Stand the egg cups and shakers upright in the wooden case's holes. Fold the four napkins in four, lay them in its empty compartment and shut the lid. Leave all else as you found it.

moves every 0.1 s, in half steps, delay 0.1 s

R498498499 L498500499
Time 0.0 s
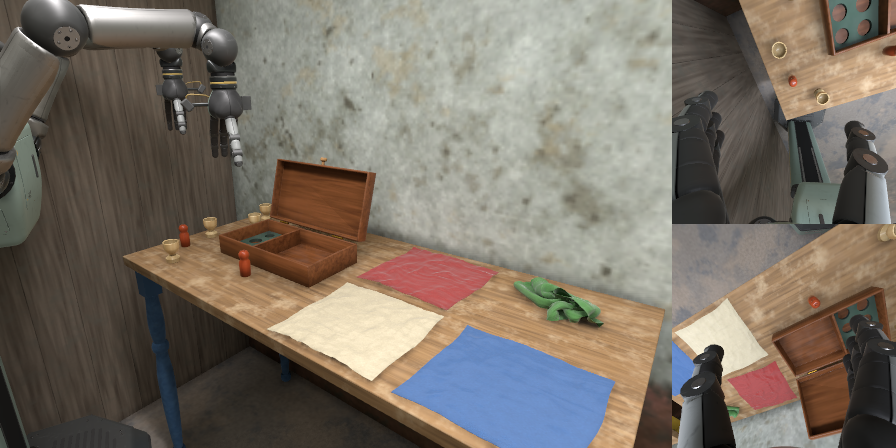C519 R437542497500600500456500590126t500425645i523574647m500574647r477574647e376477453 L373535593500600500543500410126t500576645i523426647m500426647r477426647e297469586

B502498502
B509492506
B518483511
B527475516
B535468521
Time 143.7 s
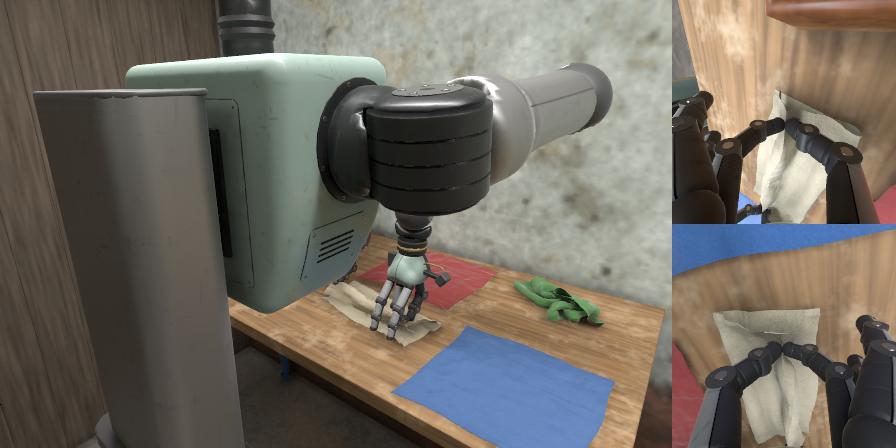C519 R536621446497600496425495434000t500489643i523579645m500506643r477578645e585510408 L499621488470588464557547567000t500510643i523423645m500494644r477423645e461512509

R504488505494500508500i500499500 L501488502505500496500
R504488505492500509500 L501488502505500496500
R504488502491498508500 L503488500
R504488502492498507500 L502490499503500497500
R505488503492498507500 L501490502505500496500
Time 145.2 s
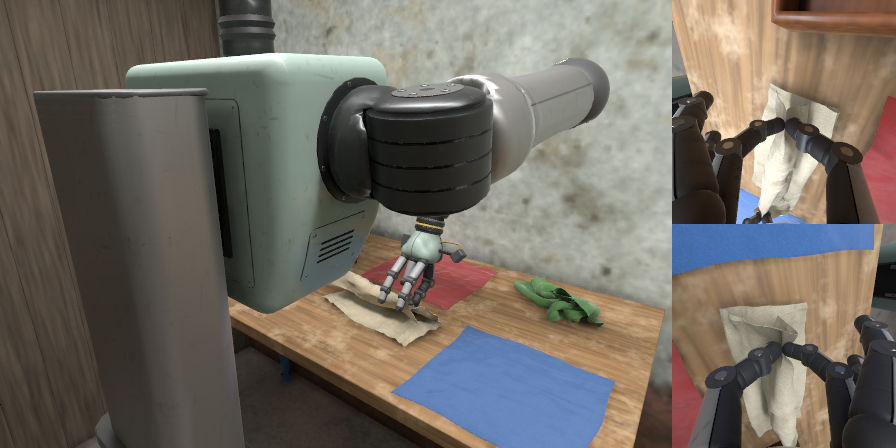C519 R539613449478594474431466436000t500489643i523577645m500506643r477578645e584509409 L501613490478594474561534572000t500510643i523423645m500494644r477423645e454506510

R500500497m500477487
Rt500518491
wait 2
R503494500503500497500 L502492499503500497500
R505486503505498496500 L504484502505500496500
R509476511509496492500 L507472508509500492500
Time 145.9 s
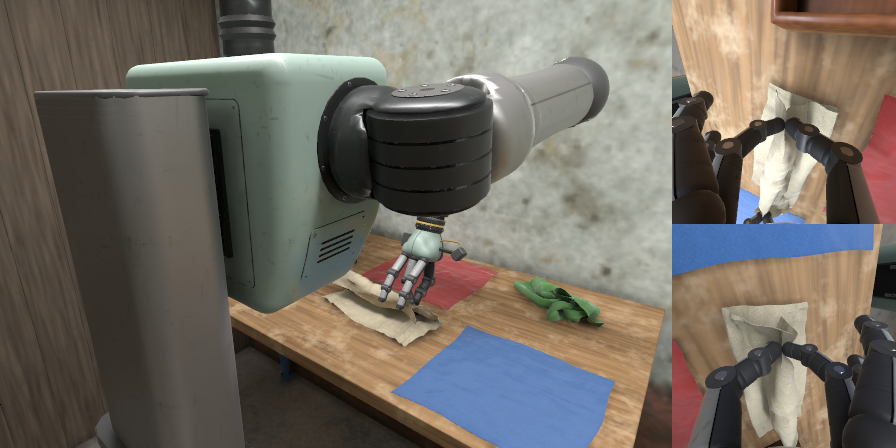C519 R540612450479594475431467435000t500488644i523577645m500505643r477578645e584508409 L501612490479595475561533572000t500510643i523423645m500494644r477423645e453505510

R513468515512496490500 L510462512512500490500
R516460518515496490500 L512452514514500488500
R517458520516494488500e501460489 L515450514515500487500
R519460518516494488500e496458490 L515450514515500487500
R520460520515494487500 L513452515515500487500
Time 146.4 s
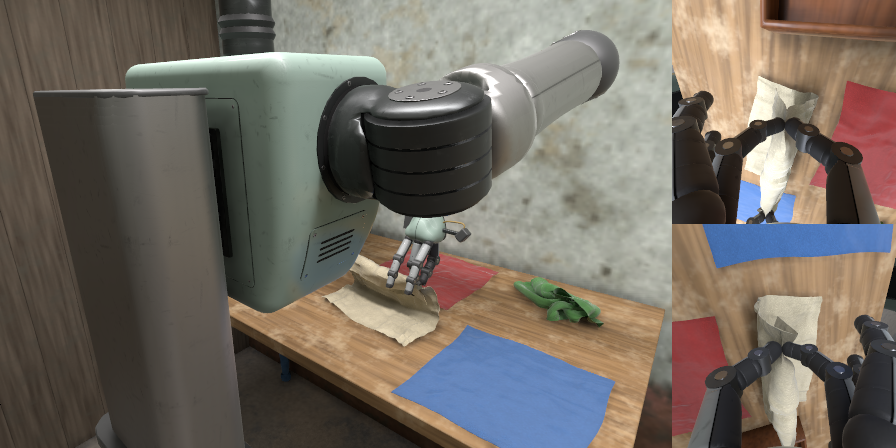C519 R544603455489598486432483429000t500488644i523577645m500505643r477578645e585500407 L505601495489598487564517575000t500510643i523423645m500494644r477423645e447498510

R518460521515494487500 L513452515516500488500e481466493
R517458520516494488500 L515450514516500488500
R517460517513496491500 L513452512511500491500
R516458515508498493500 L513454512508500493500
R514456517505498496500 L510454512
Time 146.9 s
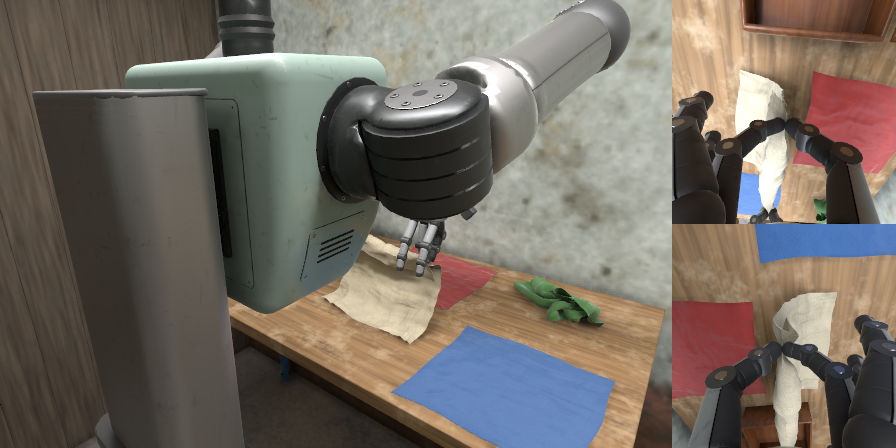C519 R549593460498600498434498425000t500489644i523577645m500505643r477578645e584491403 L508590499499600498565502576000t500510643i523423645m500494644r477423645e441490508

R513458518 L510456512
R514456517 L512456511
R515456514 L512454511e504474489
R513456512 L509454511e507464483
R513456515 L509454511e507458481
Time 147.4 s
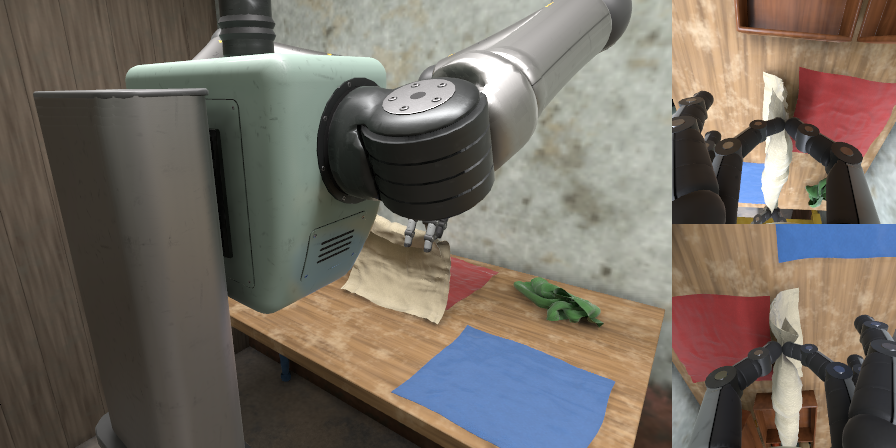C519 R554581466500600500435500424000t500489644i523577645m500505643r477578645e582484402 L512576503500600500565500576000t500510643i523423645m500494644r477423645e441484506

R513456515 L512454511e508464482
R513460512 L509460511e507476486
R509468511 L507468508
R507478508 L505478503
L503490500
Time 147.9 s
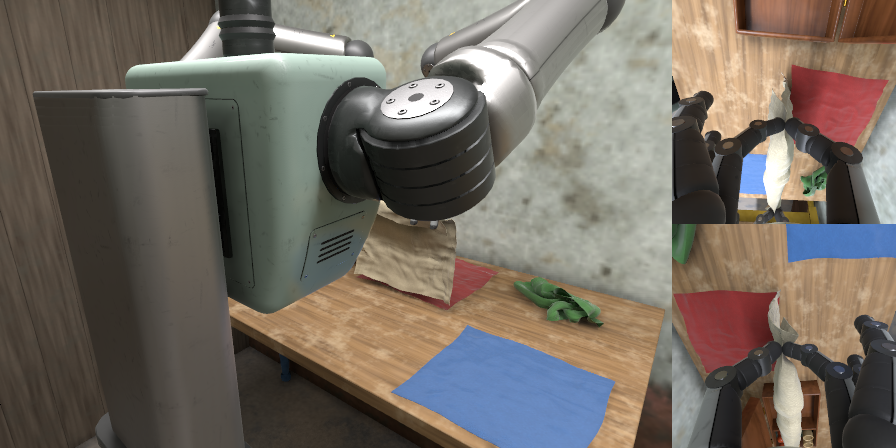C519 R557570470500600500435500424000t500489644i523577645m500505643r477578645e579479401 L514566506500600500565500576000t500510643i523423645m500494644r477423645e442476502

hold
hold
hold
hold
R500498497
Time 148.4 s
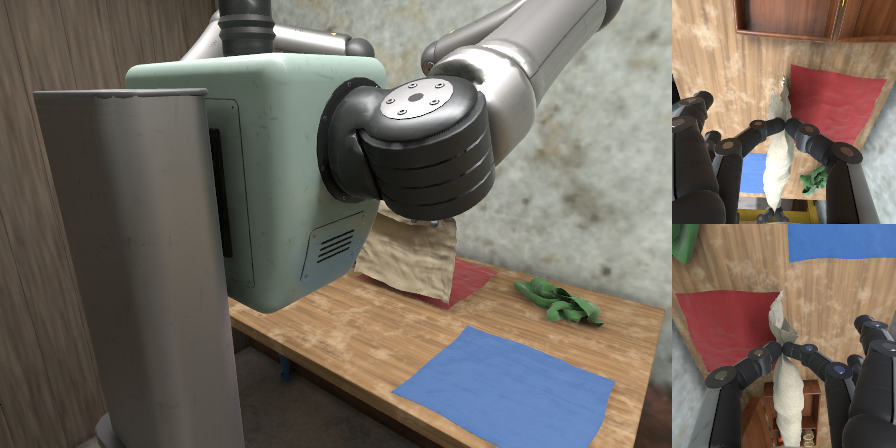C519 R557570470500600500435500424000t500489644i523577645m500505643r477578645e579478401 L514566506500600500565500576000t500510643i523423645m500494644r477423645e443476502

hold
hold
hold
hold
hold
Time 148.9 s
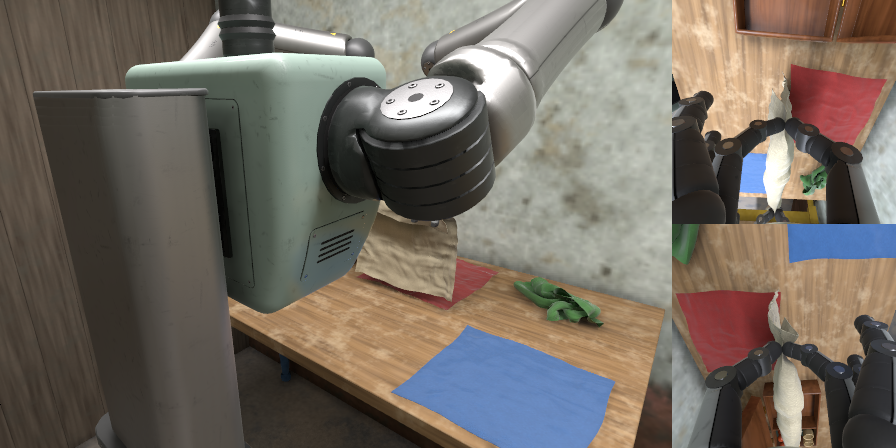C519 R557570470500600500435500424000t500489644i523577645m500505643r477578645e579478401 L514566506500600500565500576000t500510643i523423645m500494644r477423645e442476502

hold
hold
hold
hold
hold
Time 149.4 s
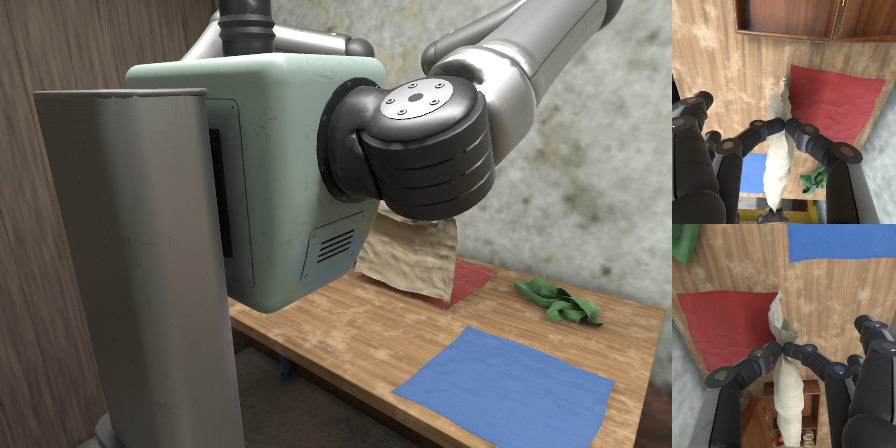C519 R557570470500600500435500424000t500489644i523577645m500505643r477578645e579478401 L514566506500600500565500576000t500510643i523423645m500494644r477423645e442476502

hold
hold
hold
hold
hold
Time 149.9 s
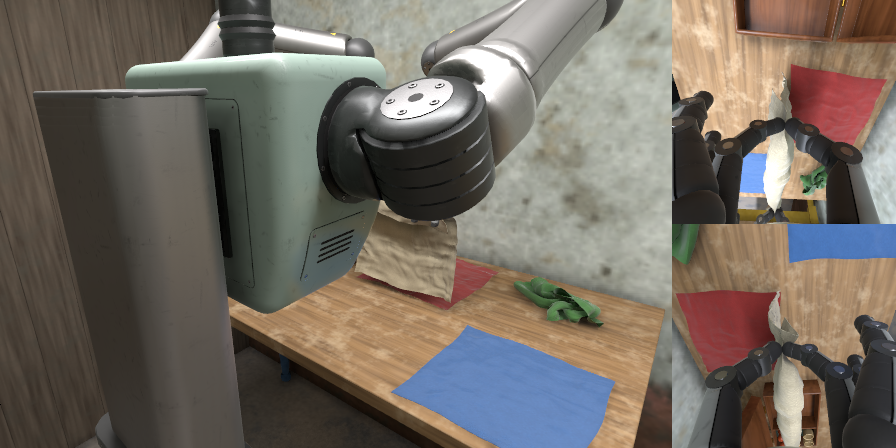C519 R557570470500600500435500424000t500489644i523577645m500505643r477578645e579478401 L514566506500600500565500576000t500510643i523423645m500494644r477423645e442476502

hold
R498506494 L498506494
R495516491 L495516491
R491528487 L491528484
R486536478 L485538476
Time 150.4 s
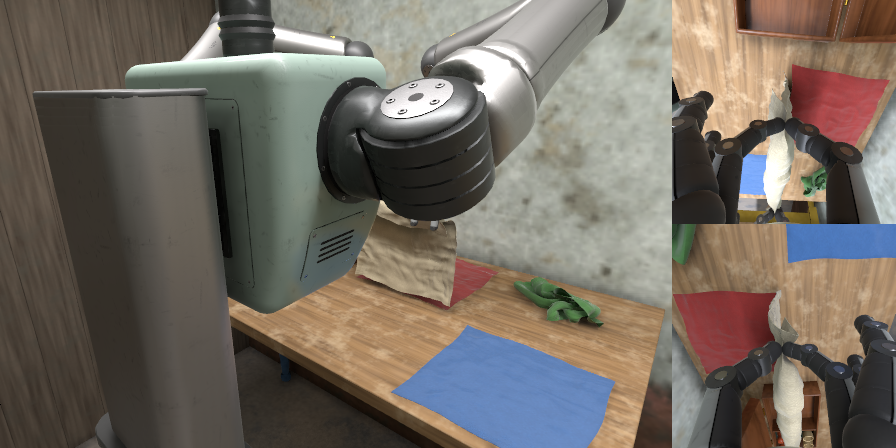C519 R557572469500600500435500424000t500489644i523577645m500505643r477578645e580479401 L514568505500600500565500576000t500510643i523423645m500494644r477423645e442476502

R479538470 L475542468
R471536464 L471538464
R469534461 L469538461
R469534461e509512498 L467538459
R470536462 L467538462
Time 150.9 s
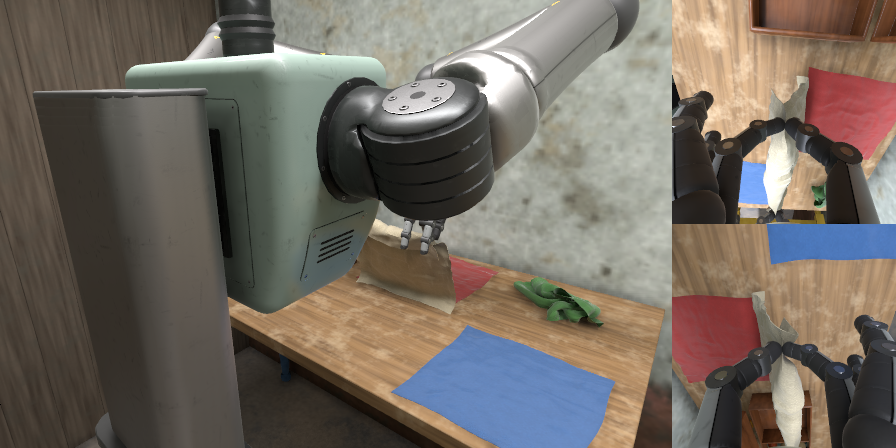C519 R550582461500600500435501424000t500489644i523577645m500505643r477578645e584484400 L507579497500600500565500576000t500510643i523423645m500494644r477423645e438482505

R470536462 L467540462
R470536462 L470538462e490514506
R469536464 L469538461
R470536462 L469538461
R470534462 L469538461
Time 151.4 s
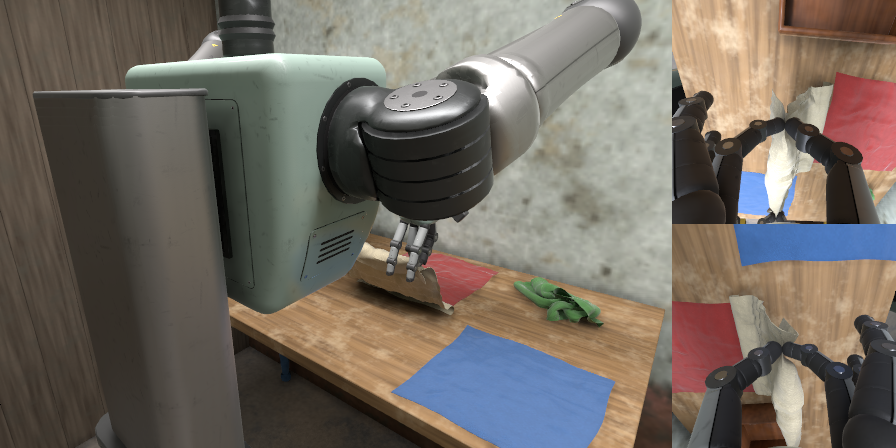C519 R542592451500600500435501424000t500489644i523577645m500505643r477578645e586489401 L499590487500600500565500576000t500510643i523423645m500494644r477423645e435486507

R469536461 L467538462
R469534464 L469536464
R469536464498500501500e496518514 L469538461
R470534462 L469538461
R470536462 L469538461
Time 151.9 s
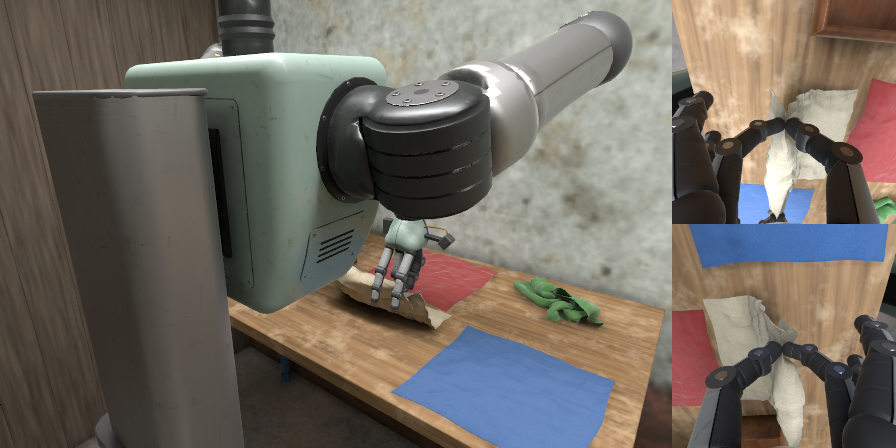C519 R534602442500600500435500424000t500489644i523577645m500505643r477578645e586495403 L490600477500600500565500576000t500510643i523423645m500494644r477423645e434493510

R470536462 L470538462e504542510
R470534462 L470538462e504546510
R469534464 L467538462
R469534464 L467538462
R473532465 L470536465
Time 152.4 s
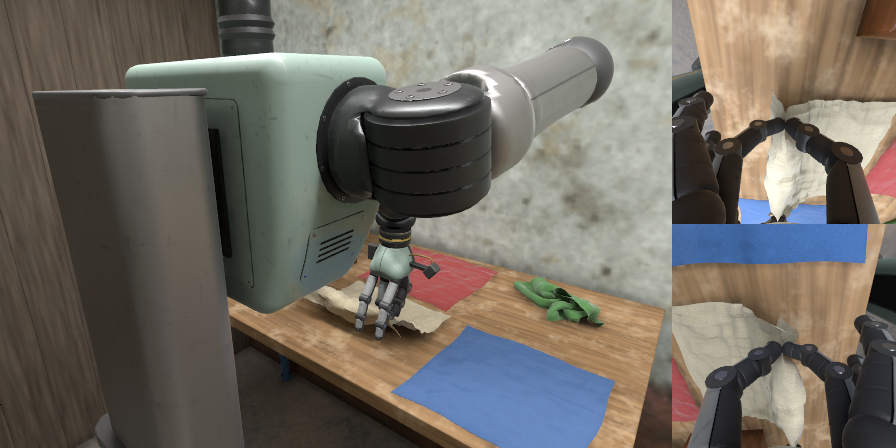C519 R525612432500600500435500424000t500489644i523577645m500505643r477578645e584502408 L482611467500600500565500576000t500510643i523423645m500494644r477423645e436502512

R482528476498500501500 L478532472498500501500
R494520490495500504500 L487524482497500503500
R502516499494500505500 L496520493495500504500
R504514505492500507500 L503516500492500507500e493518504
R505514506492500507500 L504514505491500508500e487526503
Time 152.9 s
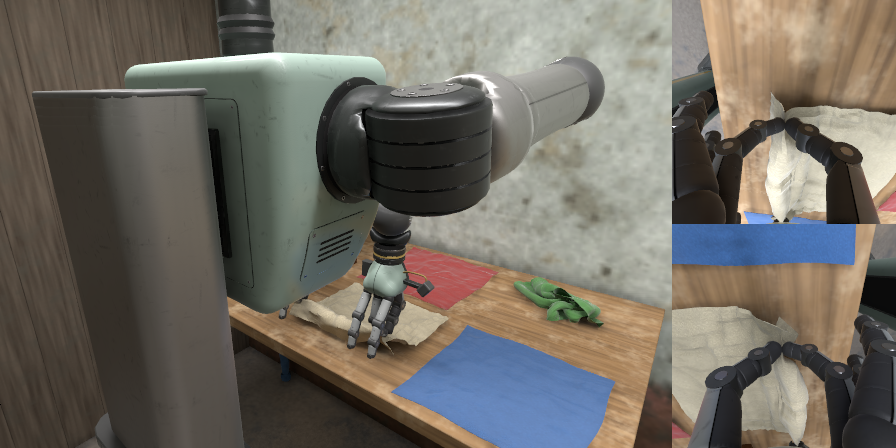C519 R523619429497600496435495424000t500489644i523577645m500505643r477578645e583508410 L478619462498600497565504576000t500510643i523423645m500494644r477423645e438510513

R507512508492500507500 L504512505492500507500e491524502
R505512506492500507500 L504514505492500507500
R507512505494500508500 L504514505492500507500
R507514505494500508500 L505514506491500508500
R507514505492500507500 L507512505492500507500
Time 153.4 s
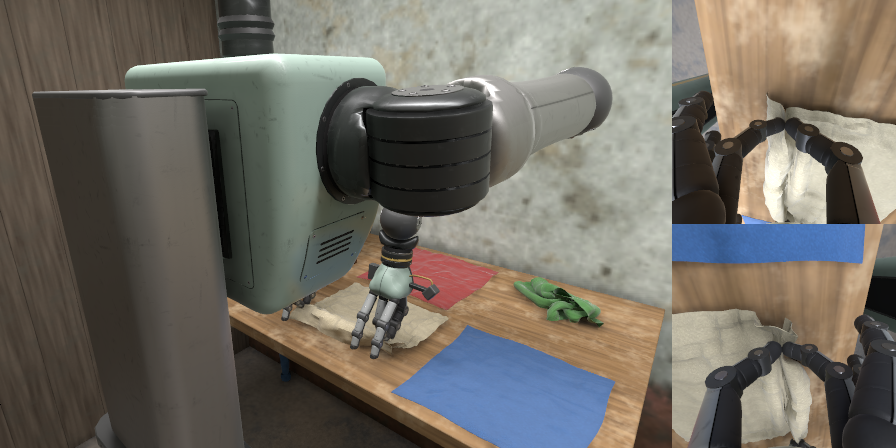C519 R524622431490599489436485425000t500489644i523577645m500505643r477578645e585512408 L479623464491599489564514575000t500510643i523423645m500494644r477423645e437515513

R504512505494500505500 L505510503494500505500
R503508503495500504500 L503508503494500505500
R500504500497500503500 L501504502
hold
hold
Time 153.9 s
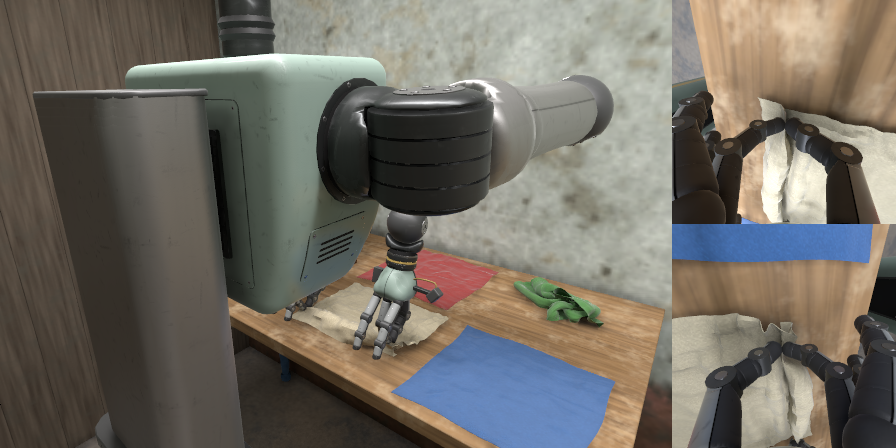C519 R525625432486598484437479426000t500489644i523577645m500505643r477578645e586515408 L480625465487598484563521575000t500510643i523423645m500494644r477423645e439516513

hold
Rt500516492i500503499m500480489r500502499 L500500497t500486493i500497499m500521488r500497499
Rt500506497i500511494m500493496r500512494 Lt500496498i500490495m500508496r500488494
Rt500494501i500516491m500509502r500518490 Lt500507501i500482490m500492501r500485492
Rt500490501i500518489m500514503r500514491 Lt500511502i500483489m500486503r500482489
Rt500489502i500516489m500516504r500512492 Lt500513502i500487491m500484503r500485489
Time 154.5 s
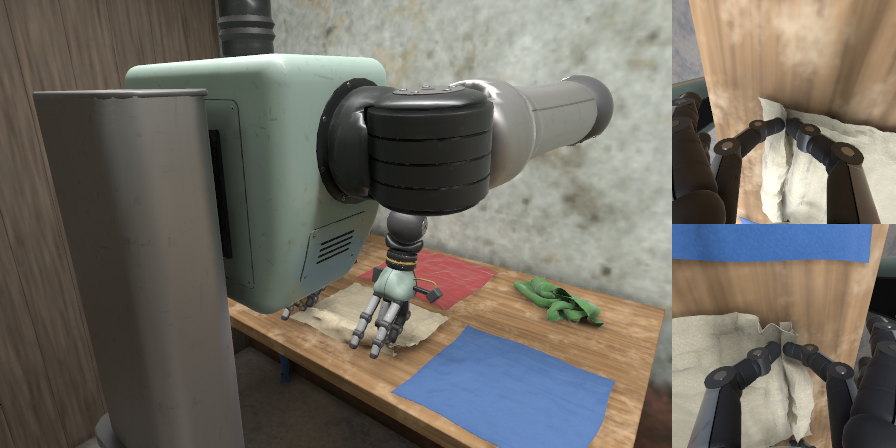C519 R525625432486598484436479426004t500487644i523589639m500508644r477591638e586515408 L480625465487598484563521575003t500512643i523410638m500492644r477411639e439516513

Rt500493501i500510492m500510502r500509493 Lt500508502i500491493m500491502r500490492
Rm500504501r500508494
Lt500501500i500496497
Ri500503497m500499500
Rm500499500 Lr500499499
Rr500501499
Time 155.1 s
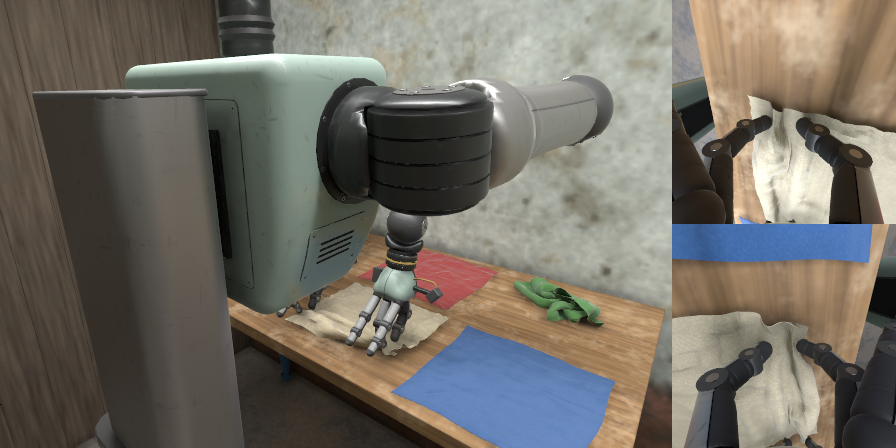C519 R525625432486598484436479426024t500478645i523600632m500520647r477602630e586515408 L480625465487598484563521575024t500522645i523397629m500480647r477398630e439516513

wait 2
R500496497502500499500t500497500m500503500 L499496498502500499500t500504500m500496500
R502494499503500497500t500493500m500507500 L499492498505500496500t500507500m500493500
R502488499508500493500t500490500m500510500r500502498 L500486500508500493500t500510500m500490500
R499482498511500491500t500489500m500511500 L503480500511500491500t500512500m500489500
R499480498511500491500t500490500m500510500 L503478500512500490500t500510500m500491500
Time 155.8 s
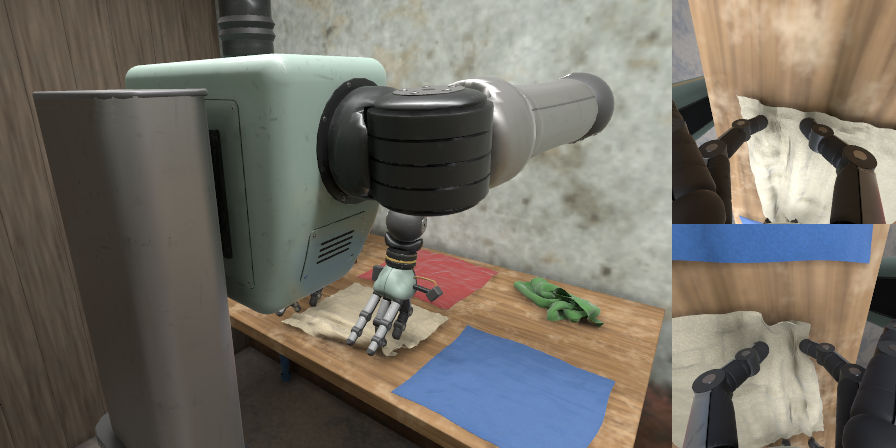C519 R525623432489599487436483425035t500473645i523600631m500526647r477601630e586513408 L480623465489599487564517575036t500527645i523397629m500474647r477397629e438515513

R502480499511500491500t500493500e490472506 L501478502512500490500
R502480499511500491500e490474506 L501480502512500490500
R501482502511500491500 L505482503512500490500
R507488508509500492500 L515488514509500495500
R516492515506500495500 L524496524504500499500
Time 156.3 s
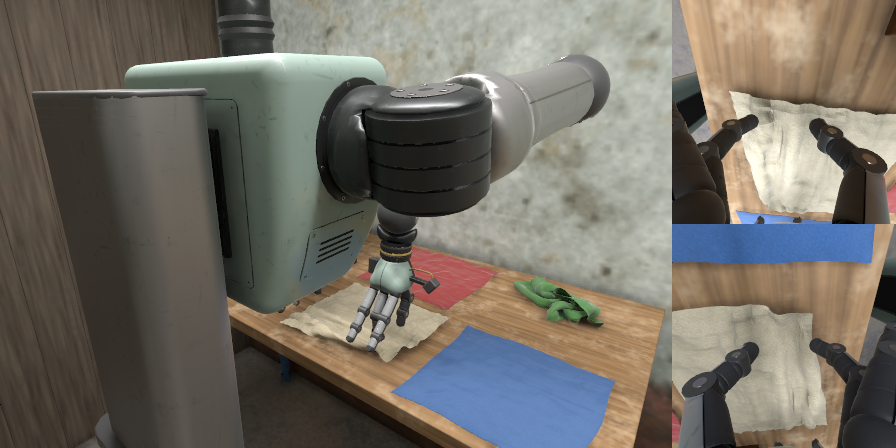C519 R526618433497600497435496424054t500464645i523600631m500535647r477601631e584507409 L481618467499600498565502576054t500537645i523397629m500465647r477397629e436512513

R522500523503500497500 L530504532
R526506527 L529506533
R526508527 L526506530
R525506526 L528504529e510496499
R519504518 L521504521e510494499
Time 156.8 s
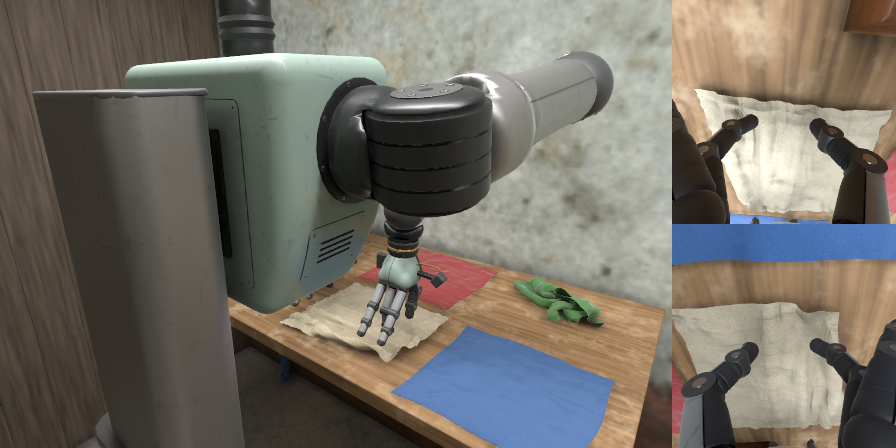C519 R532619439500600500435500424054t500464645i523600631m500535647r477601631e585507408 L489619475500600500565500576054t500537645i523397629m500465647r477397629e437512513

R512502511 L515502514
hold
hold
hold
hold
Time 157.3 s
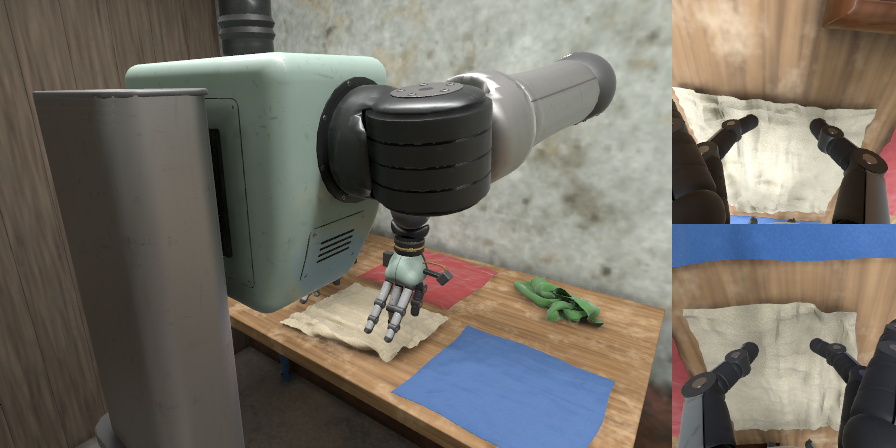C519 R535619442500600500435500424054t500463645i523600631m500535647r477601631e585507408 L492619479500600500565500576054t500537645i523397629m500465647r477397629e439511513

R500506494 L502506496
R501512489 L505512490500502500500
R501518486500502500500 L507518486
R501522483 L507520486502502499500
R501522483500502500500 L507522486
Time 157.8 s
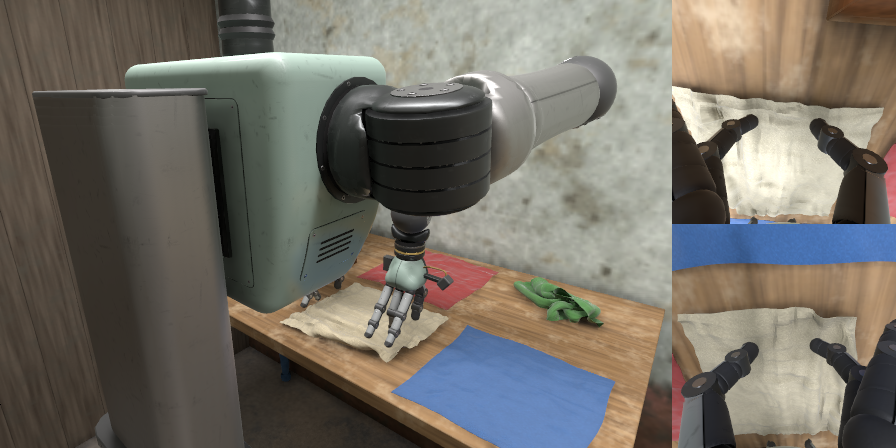C519 R535622441500600500435500424054t500463645i523600631m500535647r477601631e586509407 L493622477500600500565500576054t500537645i523397629m500465647r477397629e441513513

R502520485 L506522489500502500500
R501518489 L505518493
R499516496 L500514494
R499512498 L497512497
R499510498 L499510498
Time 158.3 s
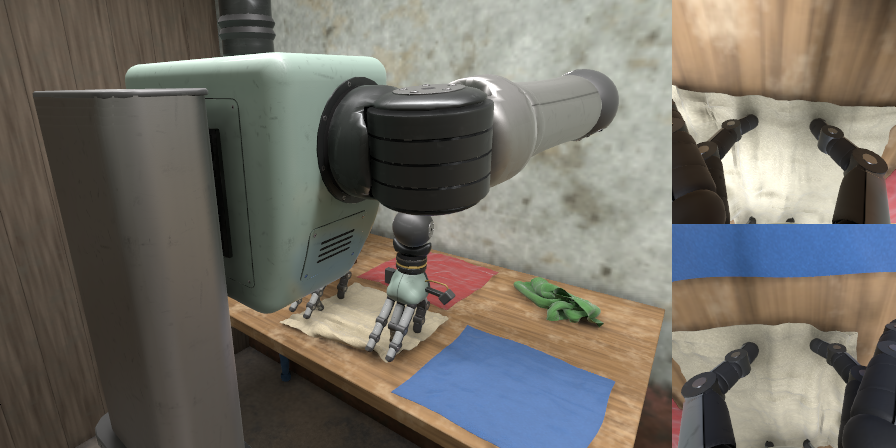C519 R535627438500600500434500425054t500463645i523600631m500535647r477601631e587513407 L494627475500600500566500575054t500537645i523397629m500465647r477397629e444517513

hold
R500504497 L500504500
Rt500502500i500503498m500498500r500502498 Lt500498500m500501500
Rt500503499i500502498m500495499r500501499 Lt500497500m500504500r500500501
R499504498500502500500t500507499i500499500m500490498r500499501 Lt500492499i500503502m500512498r500504503
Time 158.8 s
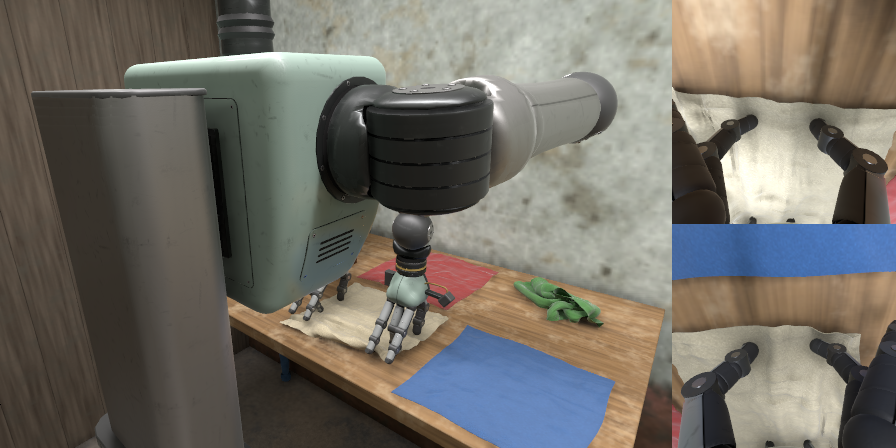C519 R535628438500600500434500425054t500464645i523601631m500535647r477601631e587514407 L494628475500600500566500575054t500536645i523397629m500465646r477397629e444517513

Rt500511498i500494505m500484497r500496504 L499504498t500488498i500506505m500519496r500506505
R500504497500500500500t500509499i500494505m500489498r500493505 Lt500488498i500506505m500517497r500509507
Ri500494505m500495500r500493506 Li500506505m500508499r500506505
R499502496t500504500i500494505r500493505 Lt500495500i500506505m500501501r500503502
Ri500494504m500501501r500494504 Lt500497501i500505504r500499499
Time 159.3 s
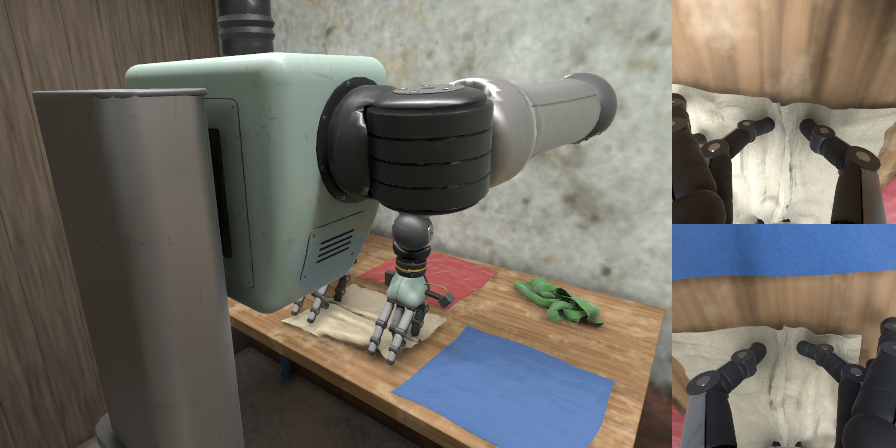C519 R535628438500600501434501425031t500472643i523595635m500521644r477593637e587514407 L494628475500600500566500575024t500525643i523404635m500483643r477409639e444518513

Rt500500501i500499501m500503501r500499500 Lt500501501i500501500m500496502r500497498
Rt500496501i500506495m500507501r500508494 Lt500505501i500495496m500491502r500492494
Rt500494502i500509493m500509502r500512491 Lt500508501i500490492m500488502r500491493
Rt500494501i500508493m500508501r500511491 L500504497t500509502m500489502r500495496
R500504497t500493501i500508493m500507501 Lt500509502m500489502r500496496
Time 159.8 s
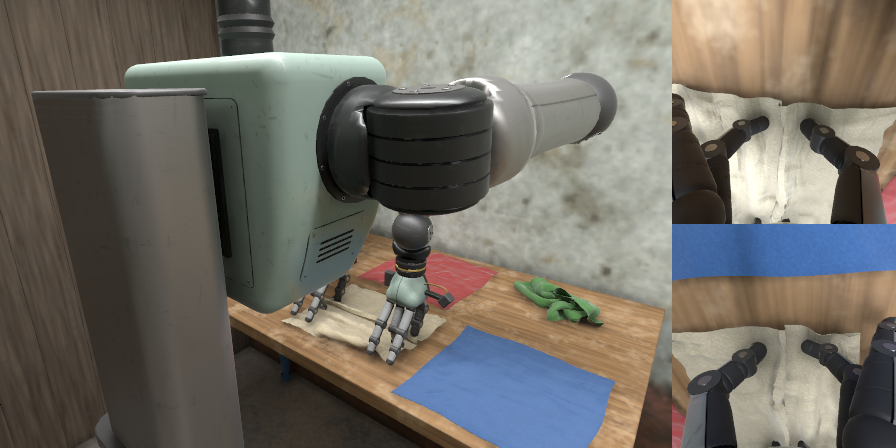C519 R535628438500600501434501425037t500472644i523596635m500527646r477598633e587514407 L494628475500600500566500575034t500527644i523401632m500476645r477402633e444518513

Rt500494501m500506501 L499504498t500508502i500498498m500490502r500496496
Rt500494501i500504496m500506501 Lm500491501
Rt500499501i500502498m500501501 Lt500502501m500497501
Rt500502500m500496500r500499501 Lt500496500i500500499m500506500r500497497
Rt500507499i500499500m500489498r500497503 Lt500491498i500501501m500513498r500499499
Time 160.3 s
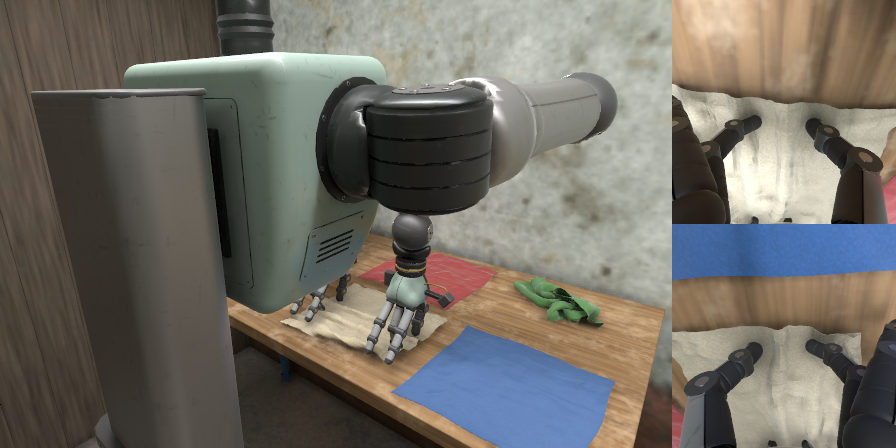C519 R535628438500600501434500425044t500468645i523600632m500530646r477602629e587514407 L494628475500600500566500575046t500532645i523400631m500469646r477402633e444517513

Rt500511498i500496503m500483496r500495505 Lt500487497i500504503m500519496r500503502
Rt500513497i500494504m500482495r500494505 Lt500487497i500506504m500517496r500505504
Rt500511498i500495503m500488497r500494505 Li500507505m500509498r500505504
Ri500497502m500496500r500494505 Lt500495500m500502500r500501501
Rt500493503i500512490m500513505r500506495 L497502497t500500501i500499500m500497502r500498498
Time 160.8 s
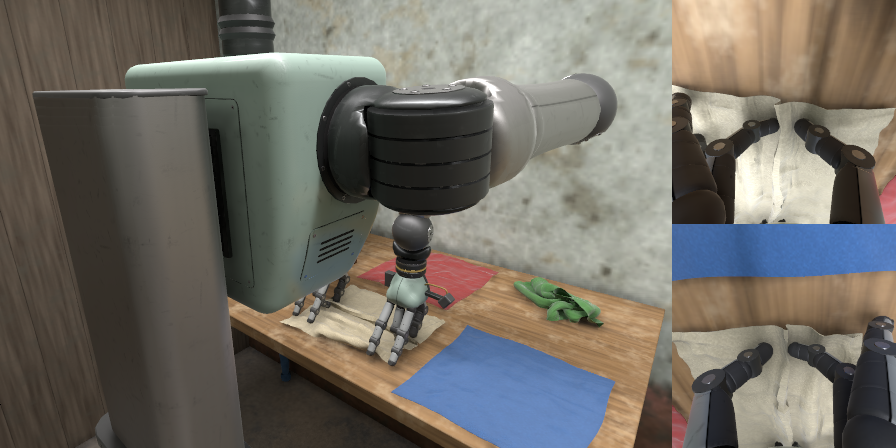C519 R535629438500600500434500425013t500480642i523589640m500511642r477596635e587514407 L494629475500600500566500575013t500519642i523407637m500488642r477408638e444518513

R499502498t500490504 Lt500505502i500493495m500491503r500496497
Rt500488504r500505496 Lt500508503i500491492m500488504r500489491
Rt500489504m500508502r500504496 Lt500508503i500494495m500490503
R502506499t500490503m500506502 Lt500509503i500496496m500490503r500492493
R500500500t500490502i500506495m500506501r500502498 L500500500500500500500t500508502m500491502
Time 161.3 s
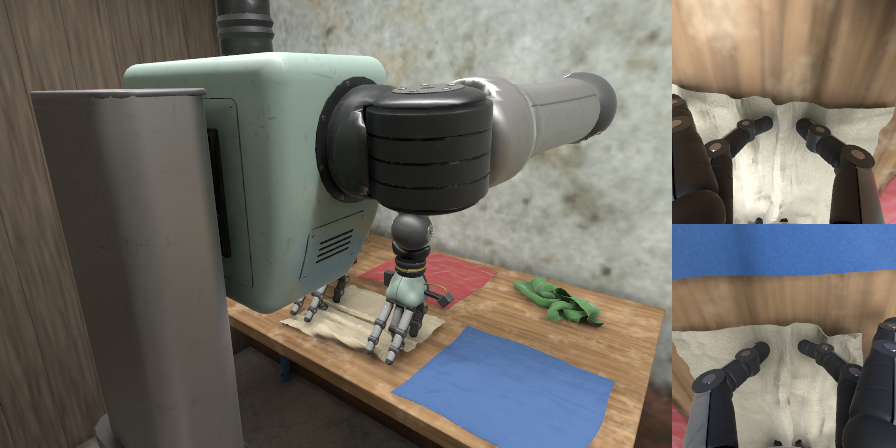C519 R535628438500600501434501425030t500475645i523597634m500523646r477601631e587514407 L494628475500600500566500575024t500522644i523402633m500480645r477400631e444518513

Lt500508502m500491502r500498498
Ri500503497m500502500 Lt500506501i500498498m500492501r500497497
Rt500496501i500503498m500499500 Li500495496
Rt500498501m500498500 Lm500495501
Lt500501500m500498501r500497498
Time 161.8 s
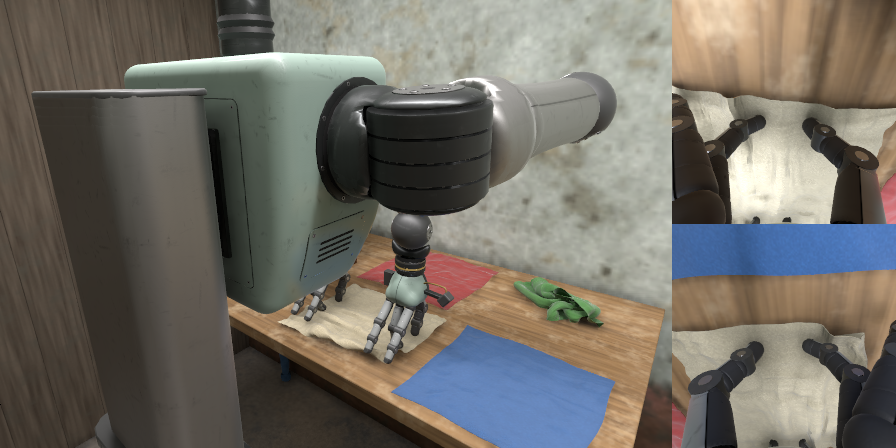C519 R535628438500600500434501425040t500469646i523602630m500527647r477603629e587514407 L494628475500600500566500575038t500529645i523402633m500473646r477400631e444517513

Rt500499500 Lt500495499i500498498m500506499r500499499
Rt500501500 Lt500491498i500502502m500512497r500502502
Lt500489497i500506505m500514496r500506505
Rt500502500 Li500507506r500506505
Lt500495499i500507506m500503500r500506505
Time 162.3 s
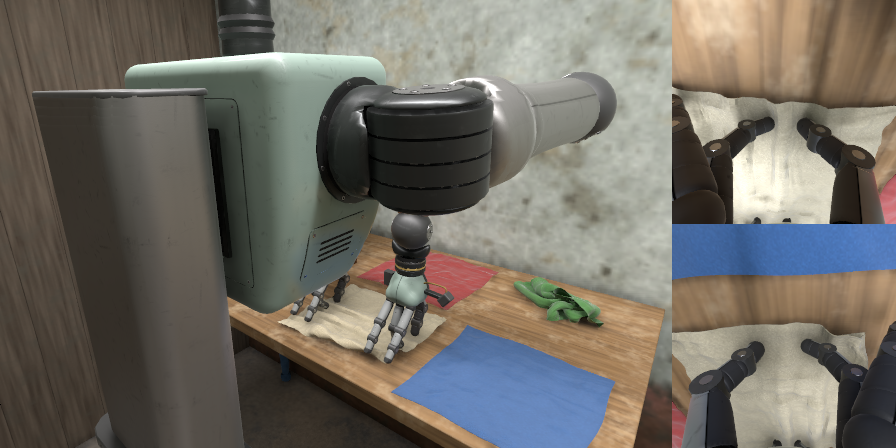C519 R535628438500600501434501425038t500470646i523602630m500526647r477603629e587514407 L494628475500600500566500575019t500521643i523403634m500484643r477402633e444517513

Rt500503499 Lt500507502i500495496m500489503r500494495
Li500494495r500494494
Rt500503499 Lr500495496
Rt500503499 Lt500506502i500496496m500495502r500497497
Lt500505501
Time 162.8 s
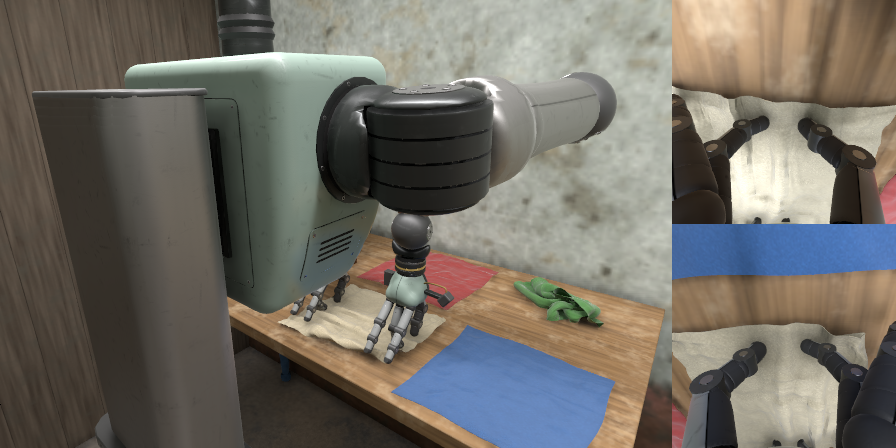C519 R535628438500600500434500425035t500472645i523602630m500525647r477603629e587514407 L494628475500600500566500575030t500524644i523402633m500477646r477399631e444517513

Lt500505501m500497501r500499499
hold
Rt500500501 Li500493494m500496501
Lr500497497
Li500496496
Rt500499500 Lm500496502
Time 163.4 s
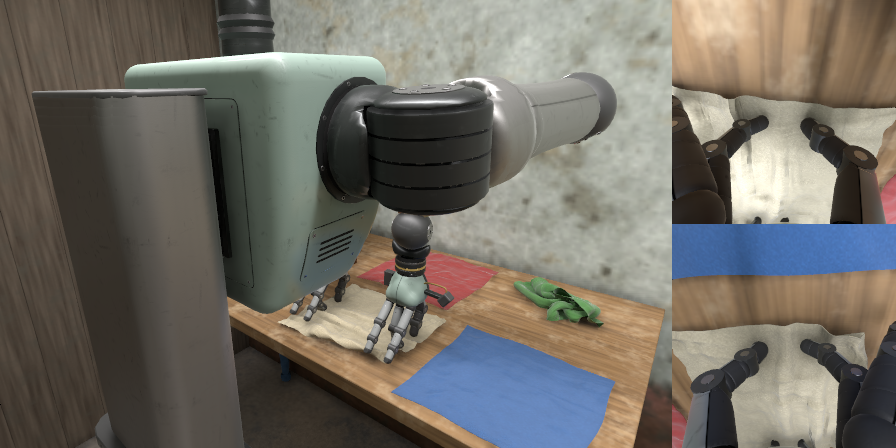C519 R535628438500600500434500425033t500474645i523602630m500525647r477603629e587514407 L494628475500600500566500575033t500527645i523400632m500476646r477399631e444517513

R502506499 L499506498r500497497
R503510497t500501500m500498500 L499510498t500500501m500499501r500498498
R503510497t500503500m500495499r500499501 Lt500497500i500497497m500503500
Rt500507499i500498501m500490498r500495504 L499510498t500493498i500499499m500509497r500501500
Rt500510497i500495504m500485495r500494505 Lt500489497i500502502m500515496r500504503
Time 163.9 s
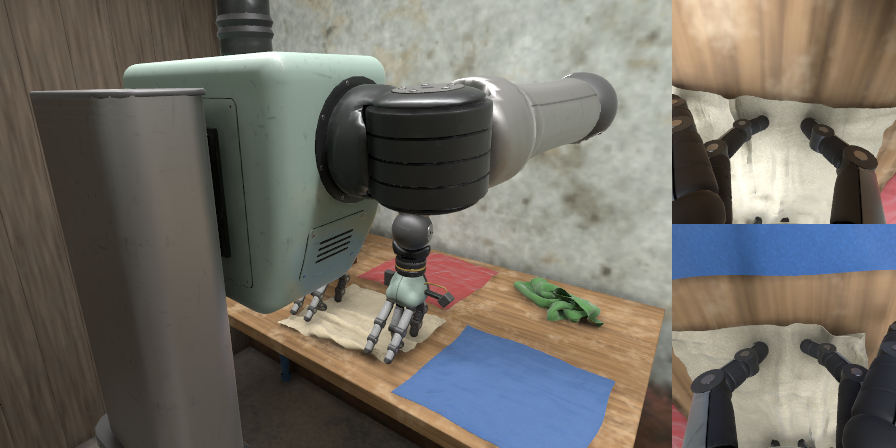C519 R535628438500600501434500425033t500474645i523602630m500525646r477603629e587514407 L494628475500600500566500575033t500527645i523402633m500477646r477400631e444517513

Rt500512497i500493506m500485495r500494505 L497510497t500488497i500504503m500515496r500505504
R498508494i500494504m500489496r500494505 Lt500487497i500505504m500514496r500504503
Rt500506499i500496503m500494499r500494505 Lt500489498i500505504r500503502
R499506496i500497502m500498501r500493505 Lt500493499i500505504m500505499r500502501
Rt500502501i500495503r500493504 L497506497t500497500m500500501r500501500
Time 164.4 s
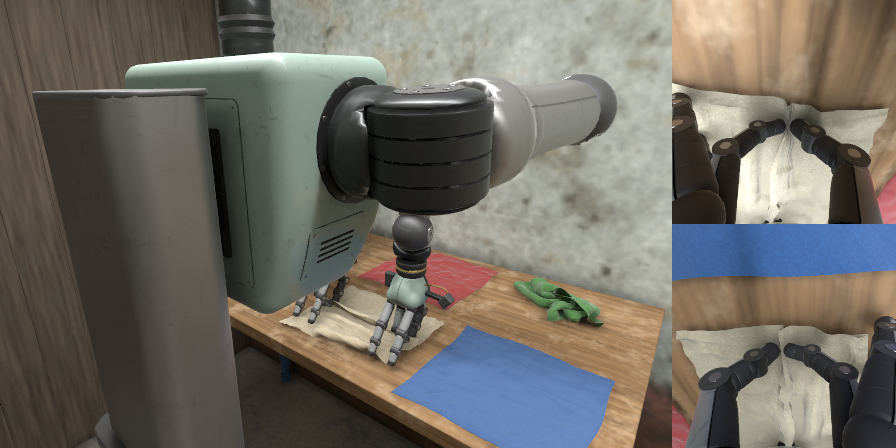C519 R535629438500600501434501425002t500487641i523592638m500507641r477594636e587514407 L495629475501600501566499575001t500514641i523407637m500496641r477410639e444518513

Ri500497502m500500501r500496503 Lt500499501m500498502
R499506496t500502501i500497502m500498500r500495503 Lt500498501
Rt500504500i500497502m500495499r500495503 L496508495m500500501
Rt500506499i500499501m500492497r500499501 Lt500496500i500498498m500504499
Rt500512495i500500499m500483491r500499500 Lt500490497i500497498m500513494r500494496
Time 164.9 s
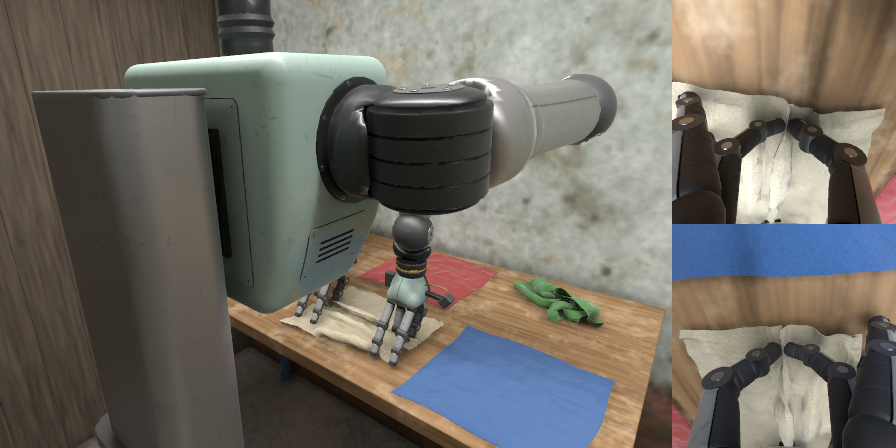C519 R535629438500600501434501425001t500488642i523587641m500507643r477586642e587514407 L495629475501600501566499575001t500513642i523412641m500494643r477416643e444518513

Rt500515494m500479489 Lt500484494i500497498m500520489
R499508496i500502499m500479488r500502499 Lt500484493i500497498m500520488r500495497
Li500499499m500521488
Ri500505497m500478488
Lr500499499
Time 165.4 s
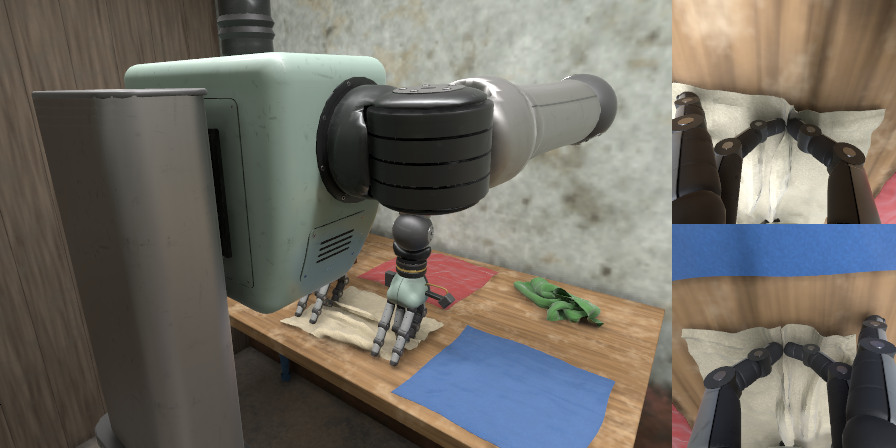C519 R535629438500600501434501425000t500490642i523586642m500507643r477585643e587514407 L495629475501600501566499575000t500512642i523412641m500495643r477412641e444518513

hold
hold
R499502496t500515494 L495502494r500503501
R499496496 L495496494r500504502
R500486497498498501500 L497486497498498501500r500505503
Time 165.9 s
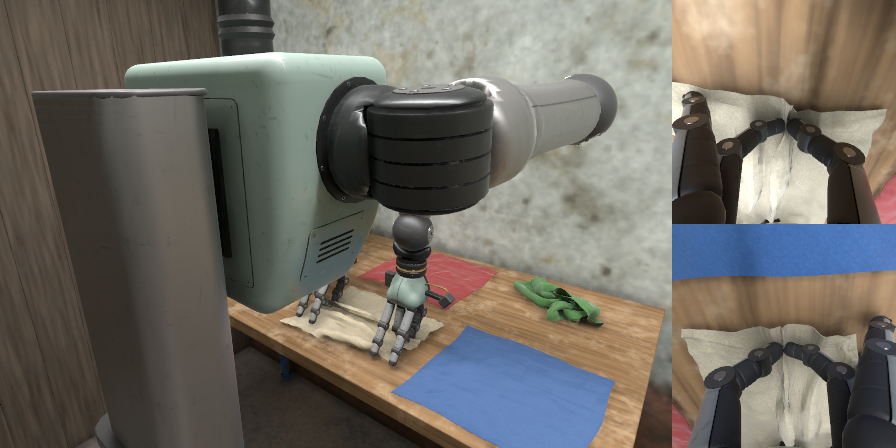C519 R535629438500600501434500425000t500490642i523589640m500507643r477587641e587514407 L495629475501600501566499575000t500512642i523415643m500495643r477412641e444518513

R500478497t500515493m500476487 L499478498r500506503
R499476498500498500500 L499474498t500484493r500504502
R499476498 L499474498501498502500
R499472498t500516492 L499472496r500503501
R499468496 L498470494m500523487
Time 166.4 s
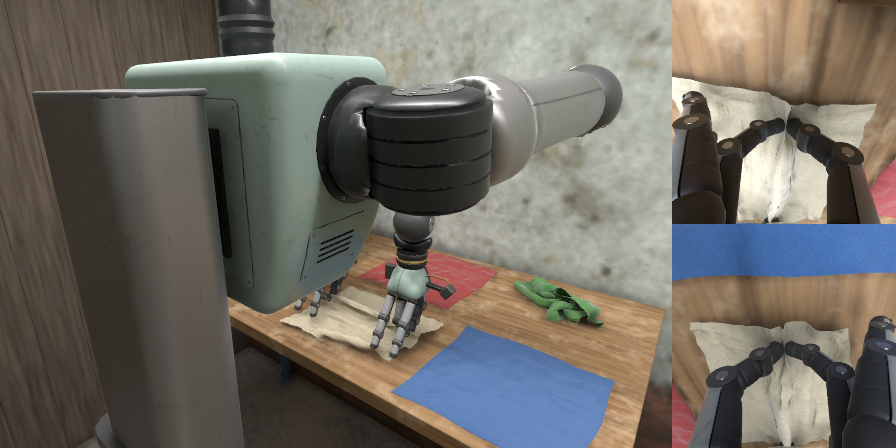C519 R535623438500600500435500424000t500491643i523589640m500508644r477587641e587511406 L494623475500600500565500576000t500511643i523415643m500494643r477419644e443515513

R496464493m500475486 L495464494
R493460492 L494460490t500484492r500501500
R493458492 L494458490
R493460492e498466494 L494460490e493470498
R495460491 L495458491e489468499
